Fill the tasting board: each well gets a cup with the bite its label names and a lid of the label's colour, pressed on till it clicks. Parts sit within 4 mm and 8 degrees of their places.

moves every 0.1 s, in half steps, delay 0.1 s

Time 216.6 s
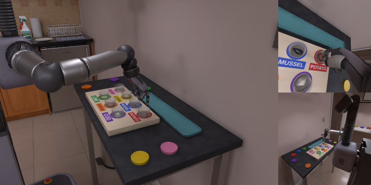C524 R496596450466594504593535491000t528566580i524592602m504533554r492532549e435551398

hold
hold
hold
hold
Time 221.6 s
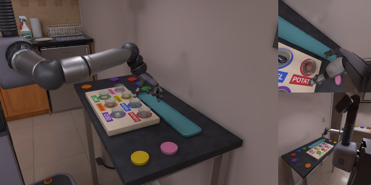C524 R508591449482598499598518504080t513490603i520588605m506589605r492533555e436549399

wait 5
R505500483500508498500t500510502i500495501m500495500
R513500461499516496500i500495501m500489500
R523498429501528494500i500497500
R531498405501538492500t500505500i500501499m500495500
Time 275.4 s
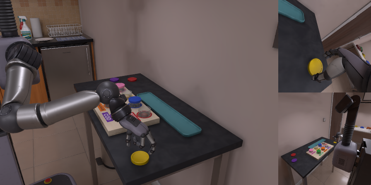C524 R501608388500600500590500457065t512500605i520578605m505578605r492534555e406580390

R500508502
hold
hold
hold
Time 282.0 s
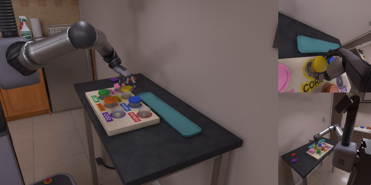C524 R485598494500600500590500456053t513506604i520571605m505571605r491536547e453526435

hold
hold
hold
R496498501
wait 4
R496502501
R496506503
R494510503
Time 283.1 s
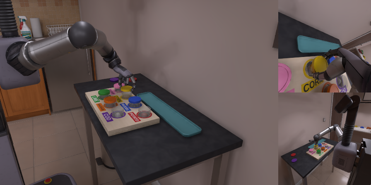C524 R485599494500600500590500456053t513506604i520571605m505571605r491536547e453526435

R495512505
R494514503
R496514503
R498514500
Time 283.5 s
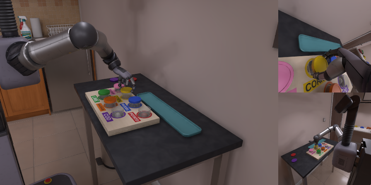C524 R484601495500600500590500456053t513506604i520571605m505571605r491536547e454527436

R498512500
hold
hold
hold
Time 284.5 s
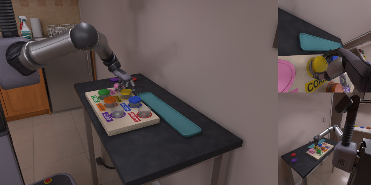C524 R484603495500600500590500456053t512505604i520571605m505571605r491536547e454528437

R498490500t500498500i500503500m500502500
R498482500t500497500i500504500m500504500
R496476501t500501500i500496500m500496500r501498508
R496476501i500489500m500488500
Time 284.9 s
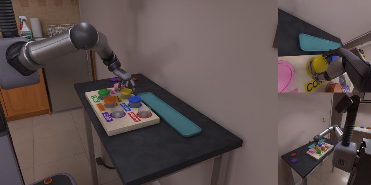C524 R484602495500600500590500456058t512503604i520574606m505574605r491536547e454527436

R496482501t500501500i500489500
Rt500505501i500501500m500500499
R498496500t500512500i500500499m500500499r500501500
R498500500t500508500i500496500m500497500
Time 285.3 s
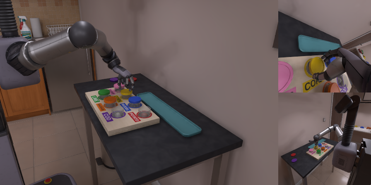C524 R484599495500600500590500456047t512505604i520565606m505564605r492533555e454526435

R498502500t500510500i500495500m500496501
R498504500t500504500i500496500m500496501r500500501
Rt500504500m500498500
R498504500t500503499i500497499m500497499r500499500
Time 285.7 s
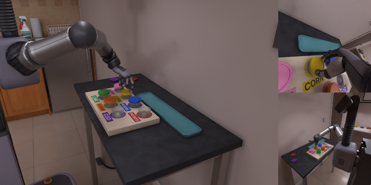C524 R484599494500600500590500456033t513516605i520562605m505562606r492534555e454526435

Rt500501500i500499500m500500499
R498502500
R498502502m500501500
Ri500501500
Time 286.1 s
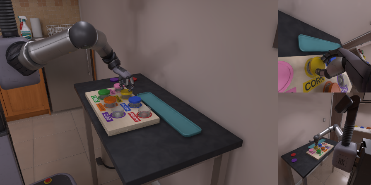C524 R484600494500600500590500456030t513518604i520560605m505561605r492533555e454526435

hold
hold
R498508500
R498514500
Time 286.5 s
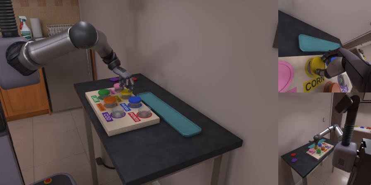C524 R484600495500600500590500456031t513517605i520561605m505561605r492533555e454527436

R498520500
R498522500t500501500
R498524500m500500501
R498524500
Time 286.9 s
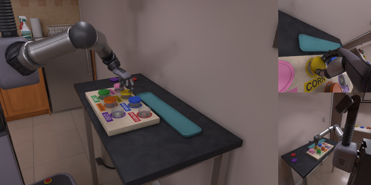C524 R484601495501600501590499456031t512517605i520561605m505561605r492533555e454527436

hold
Ri500499501
hold
hold
Rm501499501
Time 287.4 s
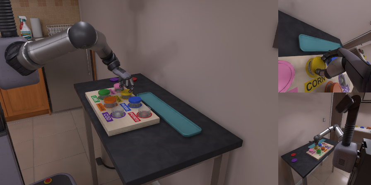C524 R484601495501600501590499456031t512518604i520561606m505561605r492533555e454527436

Ri500499500
R500522500
R500510500
R498494502t500497500i499503499m500503500
R500484512498496502500t500487500i499513499m500514500
R499476529500490502500t501479499i499521499m500522500
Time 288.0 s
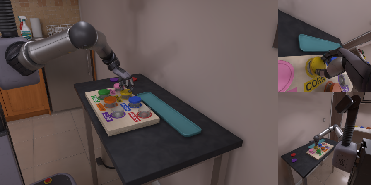C524 R484601495501600500590499456031t513517604i520561605m506561605r492533555e454527436

R502476565500478500500i500514500m500517500e505490540
R502482597500468500500t500493500i501505500m500506500e510494563
R505492623500460500500t499500500m500499499
R505498635500456500500
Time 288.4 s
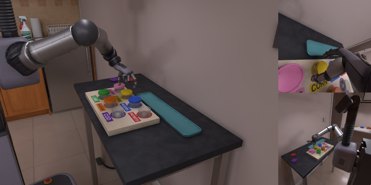C524 R485598505500600500594500467068t513498604i520579605m506580606r492533555e454525441

R505500639500454500500m500498500
R503498640502452500500
R503498640502452500500
R503498638502452500500
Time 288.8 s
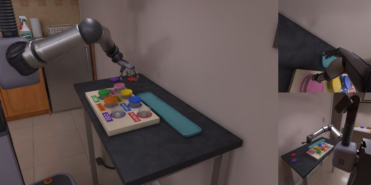C524 R486598526500600500600500491065t512500604i520578605m506578605r492533555e455526456

R505498639502454498500
R505500637502454498500
R505502639502454498500
R505506637502452500500
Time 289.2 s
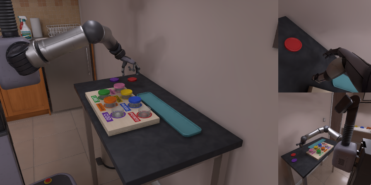C524 R487598546500600500599500514065t512500604i520578605m506578605r492533555e454529471

R504522631502452500500
R504540621502454500500
R503558591502460498500
R503564558502468498500
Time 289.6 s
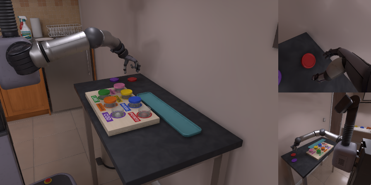C524 R488602569499600500591501541065t512500604i520578605m506578605r492533555e451537486

R501554528
R500538510500490500500
R498520502
R498508500500498500500
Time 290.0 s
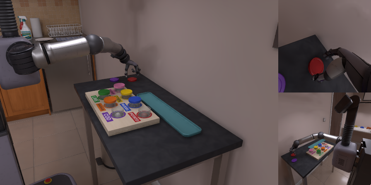C524 R488610574500600500586500551065t512500604i520578605m506578605r492533555e448545491

hold
hold
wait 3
R498500498
R500506498
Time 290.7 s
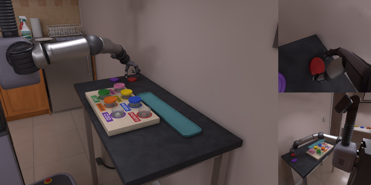C524 R488611574500600500586500552065t512500604i520578605m506578605r492533555e448546492

R500510498
R500512498
R498514498
R498514498
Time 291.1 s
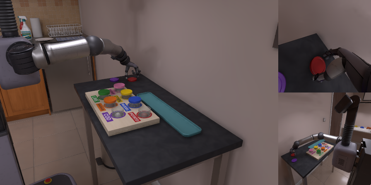C524 R488613574500600500586500552065t512500604i520578605m506578605r492533555e448547492

R498514498t500506500i500495500m500496500
R498510500m500495500
R498508500t500506500i500495500m500495500
Rt500506500i500494500m500495500
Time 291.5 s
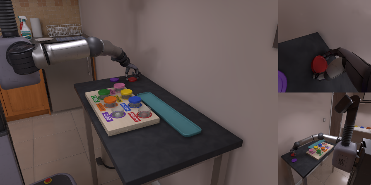C524 R488615574500600500586500552056t512505604i520574605m506574605r492533555e448548492

Rt500501500i500499500m500495500
Rt500504500i499499500m500499499
Rt501509500i499497500m500498499r500501499
Rt501514500i499495500m500496499r500500497
Ri500494500m500495500
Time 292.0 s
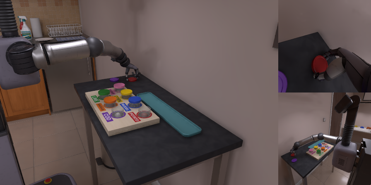C524 R488615574500600500586500552054t512505604i520573605m505572605r492533555e448548492

R498496498i500493500m500494500r500500498
R498478498t501512499r500500498
R499454494500502498500r500500498
R503424475500506498500r500500498
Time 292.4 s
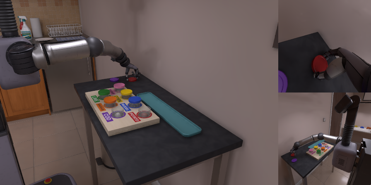C524 R488615574500600500586500552053t512507604i520573605m505572605r492534552e448548492

R505404450500510500500
R509410417500512500500r500500498
R512428390500512500500e537438391
R515454371500512500500
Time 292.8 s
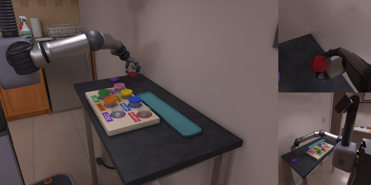C524 R489602568500600500588500548053t513507604i520573605m506572605r492534550e451538485

R517472363500512500500r500501499
R517486361500512500500
R517494359500512500500
R515496359500512500500t500512499r499501499
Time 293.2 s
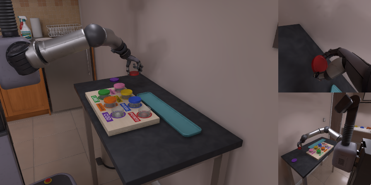C524 R493597547501600500591499542052t513507604i520573605m506572605r492534548e456531465

R515498359498512502500
R515498359498512502500
R517500359498512500500
R517500359500512500500e477524374
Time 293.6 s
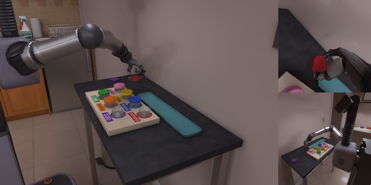C524 R496596524500600500593500536052t512507604i520573605m506572605r491535547e457529445

R517500359500514500500
R517500359500514500500
R517498361498512500500
R515498361498512500500
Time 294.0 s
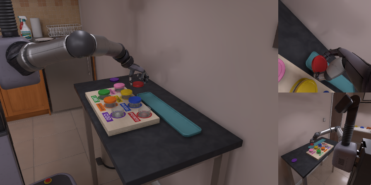C524 R499596501500600501596499529052t512507604i520573605m506572605r491535547e452533424

R515498361498512500500
R515500361500512500500
R517500361500512500500
R517500361500512500500
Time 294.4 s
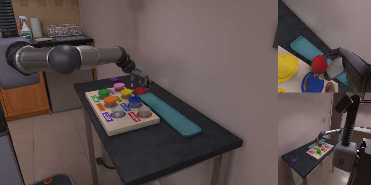C524 R502596479501600500597499523052t512507604i520573605m506572605r491535547e443542407

R517502363498512500500
R514502379498512500500
R512506402
R507508438498506500500
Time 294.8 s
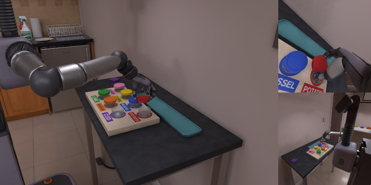C524 R505596457501600500599499516052t512507604i520573605m506572605r491535547e432555396

R504512467
R500510490500502500500
R500506498
hold
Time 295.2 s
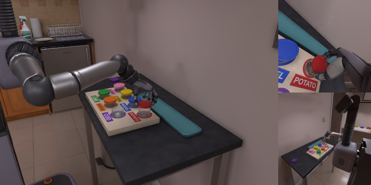C524 R506598449500600500599500514052t512507604i520573605m506572605r491535547e428560394

Rt502512499i499493500r500501500
hold
hold
hold
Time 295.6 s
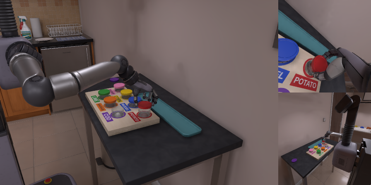C524 R506598449500600500599500514052t513507604i520573605m506572605r491536547e428560394

R498502502
R496506503
R496510503
R494512501
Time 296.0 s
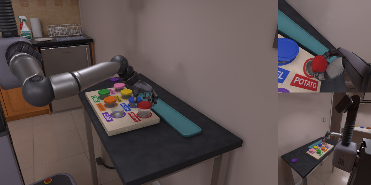C524 R506599449500600500599500514052t513507604i520573605m505572605r491536547e428560394

R496514501
R496514501
R498514502t500512499
R498514502
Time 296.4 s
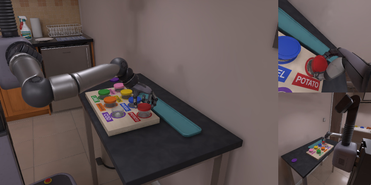C524 R505601449500600500599500514052t513507604i520573605m505572605r491536547e427561393

hold
R498498502
hold
hold
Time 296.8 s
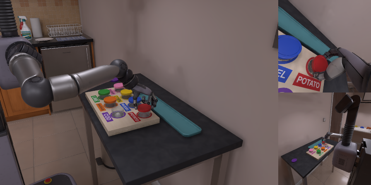C524 R505602449501600500599499514053t513507604i520573605m505572605r491536547e427561393

hold
hold
hold
R500494500
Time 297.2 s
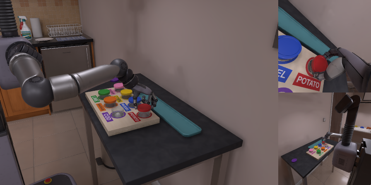C524 R505602449501600500599499514053t513507604i520572605m505572605r491536547e427561393

R500488500
R502482500
R502478500
R502482500
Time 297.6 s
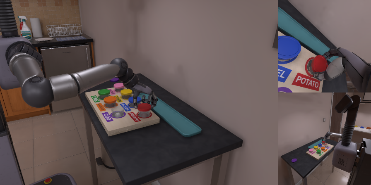C524 R505601449500600500599500514053t513507604i520572605m505572605r491536547e427561393

hold
hold
hold
R500498502
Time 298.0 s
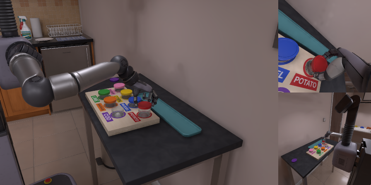C524 R506599448500600500599500514053t513507604i520572605m505572605r491536547e427560394

Rt499513499
hold
hold
R498500502
R496504503
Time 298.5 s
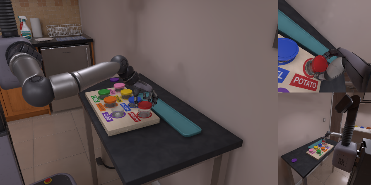C524 R506599449500600500599500514052t511507604i520572605m505572605r491536547e428560394

R496508503t502512500
R497512505
R497512505
R496514503
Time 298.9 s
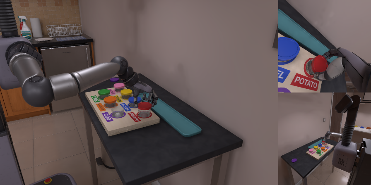C524 R506600449500600500599500514053t511507604i520572605m505572605r491536547e427560394

R498514502
R498514502
R498512502
hold
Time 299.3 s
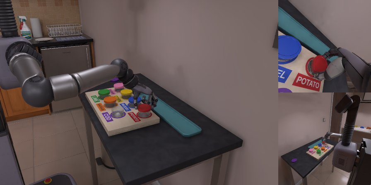C524 R506602449500600500599500514053t512507605i520572605m505572605r491536547e427560393

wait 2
R500498500t501509500i500495500m500496500
Rt500503500i500499500m500499500
R500496500t500499500i500501500m500501500
R498494502t500498500i500502500m500502500
R498484502t500497500i500503500m500504500
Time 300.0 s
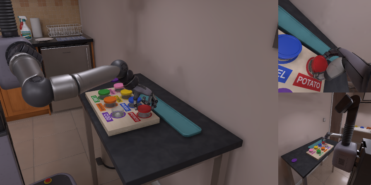C524 R506603449500600500599500514055t512506605i520573605m506573606r491536547e427560393

R499476504t501500500i499499500m500495500r501497508
R501476504t501500500i499499500m500488500
R501480504t501500500i500499500
R500490502t500503500i500498500m500501499
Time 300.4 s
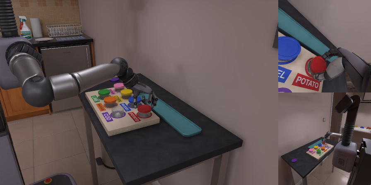C524 R506600449500600500599500514054t512504605i520574605m506569606r492534553e428560394

Rt500509500i500494500m500502499r500501500
R498500500t500507500i500492500m500496500r500500501
R498502502t500510500i500489500m500495500
R498502502t500504500i500495500m500495500
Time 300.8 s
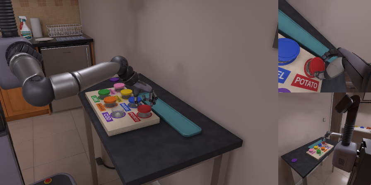C524 R506599449500600500599500514047t513509605i520570605m506567605r492534555e428560394

R498504502t500504500i500495500
Rt500500499i500499500m500499500
Rt500505499i500497499m500497499r500501499
R500502500t500502500i500499500m500499500r500501500
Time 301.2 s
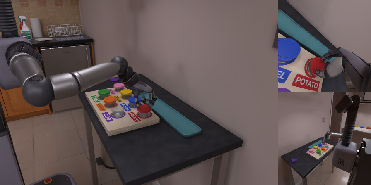C524 R506600449500600500599500514033t513515604i520562605m506561605r492533556e428560394

R500504500t500503500i500499500m500499500
Rt500500501m500501501
hold
R498500502
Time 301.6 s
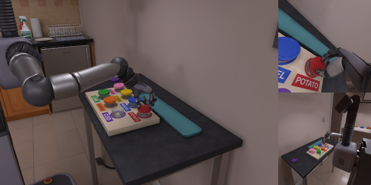C524 R506600449500600500599500514029t513518604i520560605m506560605r492534556e428560394

hold
R498500502t500499500
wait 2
R498508502
R498516502
R498520502t500499499
R498526500498500502500m500501500
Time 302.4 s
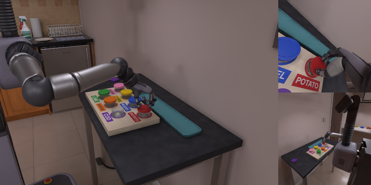C524 R506601449501600500599499514029t513518605i520560605m505560605r492534556e428560394

R500528500t500499500
R500528500i500501500m500501500
hold
hold
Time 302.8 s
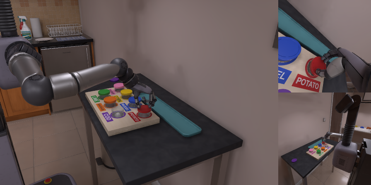C524 R506601449501600500599499514030t512518604i520560605m505560605r492534556e428560394

Rm500501501
Rt501499501
Ri501501501
hold
R500524500
R498512500t501499501m500502501
R498496502t501494501i501506501m500507501
R494486511t502483501i500517501m500517501
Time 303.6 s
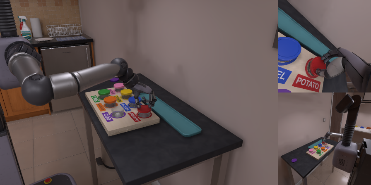C524 R506601449501600500599499514030t512518604i520561605m505561605r492534556e428560394

R489478530500498500500t502475500i500523499m500523500
R476478566t501479498i500520497m500521498
R462482601500496500500t499494499i500505499m500505499
R454492624500494500500t499503500i500497500m500496500
